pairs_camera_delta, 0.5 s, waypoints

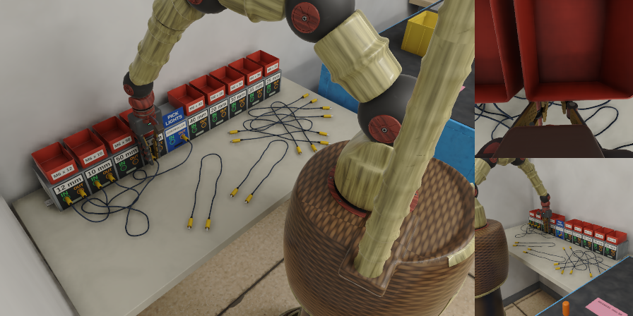R -279 -10 1243, -1 72 70, 73 -47 49, 21. Base. Camera 883, -2 -74 -68

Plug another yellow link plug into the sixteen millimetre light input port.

position x=+8 y=+12 z=-10 rotation rx=-1.5 ry=+1.8 rz=-0.4 | base forward=+0 left=+0 turn_left=+0.0
